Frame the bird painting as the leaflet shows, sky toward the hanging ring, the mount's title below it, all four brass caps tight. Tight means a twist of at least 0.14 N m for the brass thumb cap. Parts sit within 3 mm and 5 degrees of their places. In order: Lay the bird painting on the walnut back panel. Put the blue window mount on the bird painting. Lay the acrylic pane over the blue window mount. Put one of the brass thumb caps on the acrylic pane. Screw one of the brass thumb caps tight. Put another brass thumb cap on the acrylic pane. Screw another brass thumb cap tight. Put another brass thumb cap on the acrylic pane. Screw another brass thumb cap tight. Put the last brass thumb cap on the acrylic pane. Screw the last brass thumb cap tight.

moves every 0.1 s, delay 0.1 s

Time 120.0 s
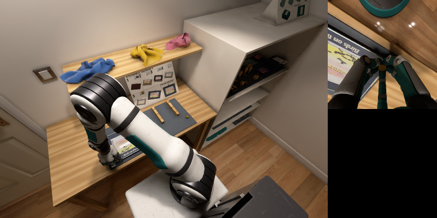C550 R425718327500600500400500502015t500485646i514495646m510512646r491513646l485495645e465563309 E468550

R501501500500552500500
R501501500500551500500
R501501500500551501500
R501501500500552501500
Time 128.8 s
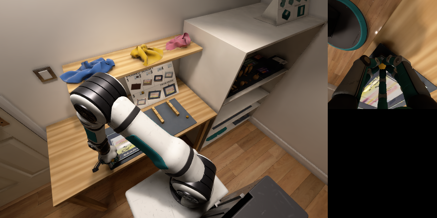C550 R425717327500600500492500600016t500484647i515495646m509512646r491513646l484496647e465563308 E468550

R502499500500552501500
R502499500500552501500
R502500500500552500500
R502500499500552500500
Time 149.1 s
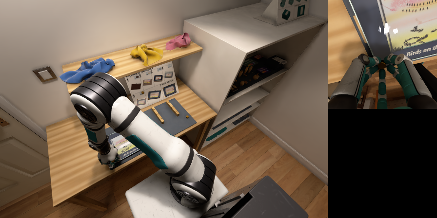C550 R425717327500600500576500435020t500482647i518494647m511515647r489515647l482495647e465563308 E468550

R501499500500532500500t500500499i495501500m496495499r501499499l503501500
R501500500500545500500t500504498i496501498m497496497r503495497l504501498
R501500500500551500500t500512494i487504492m490488491r509486491l514504492
R501500500500552500500t500519490i479508485m485481484r514479485l524506485
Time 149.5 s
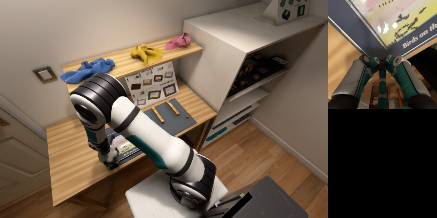C550 R425717327500600500540500408018t500483647i516495647m510513648r491514647l483495647e465563309 E468550

R501500500500552500500t500520487i476509482m483478481r516476481l527507481
R501499500500552500500t500520488r515476481l527505482
R501499500500552500500i477508483
R501499500500552500500t500519488
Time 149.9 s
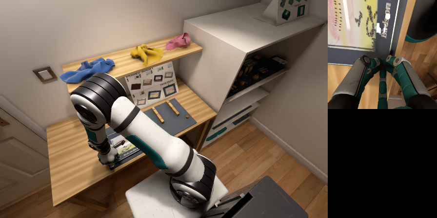C550 R425718327500600500453500412014t500485646i514495646m510512647r492513647l485497646e465563309 E468550

R501499500500552500500
R501499500500552500500
R501499500500552500500
R502499500500552500500
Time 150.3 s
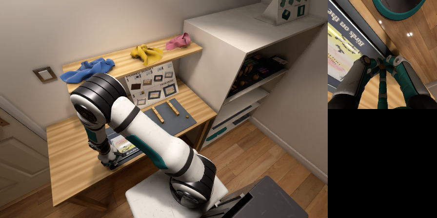C550 R425718327500600500404500472014t500485647i514495646m510512647r492513647l485497646e465563309 E468550

R502499500500552500500i477509484m482479481r513476482l527503482
R502499500500552500500
R502499500500552500500
R502499500500552500500
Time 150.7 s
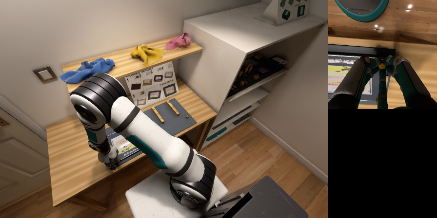C550 R425718327500600500413500549014t500485647i514496646m509512647r492513647l485496646e465563309 E468550

R502499500500552500500
R502499500500552500500
R502499500500552500500
R502499500500552500500
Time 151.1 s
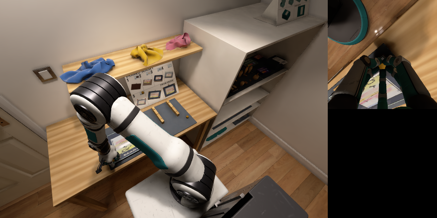C550 R425718327500600500465500594014t500485647i514496646m509512646r492513647l485496646e465563309 E468550

R502499500500551500500
R502499500500545501500m482480482r513476482
R502499500500539501500
R502499499500534500500t500518489i480509486m482483484r511477484l525502484
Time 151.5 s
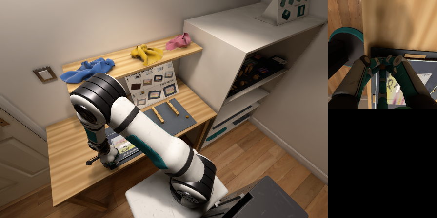C550 R425718327500600500545500590014t500485647i514494646m510511646r493513646l485496646e465563309 E468550

R502499499500530500500t500520488i478511484m480481482r511475482l527502482
R502499500500527500500r510474482
R502499500500524500500i478513483m479482482r509474482
R501499500500521500500m478483482
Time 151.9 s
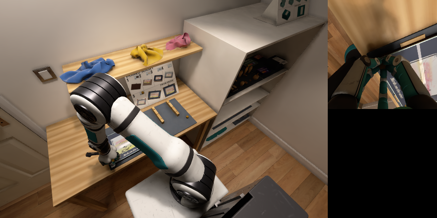C550 R425718327500600500579500562014t500485647i514493646m511510646r494514646l485496646e465563309 E468550

R501499500500519500500
R502499500500517500500i479514483r507473482l527501482
R502499500500515500500
R502499499500509500500i480516484m476485482r506471482l529498481
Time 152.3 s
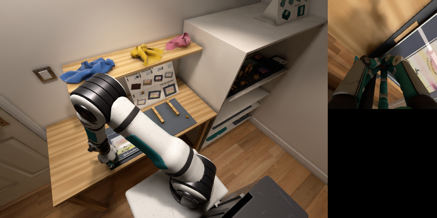C550 R425718327500600500592500539014t500485647i513492645m512509646r495514646l484498646e465563309 E468550

Ri481518484m475486482l529497481
hold
Ri481518484m475487482r506471481l529495481
R501499499500502500500
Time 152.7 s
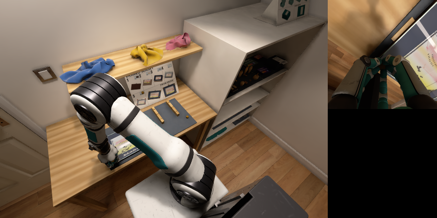C550 R425718327500600500594500534014t500484647i514495645m511510646r494513646l484498646e465563309 E468550

R501499499500507500500
R501499499500513500500
R500499500501514501500i478504486m483483484r508475483
R500499501501513501500i482492491m500482490r517492488l517514486
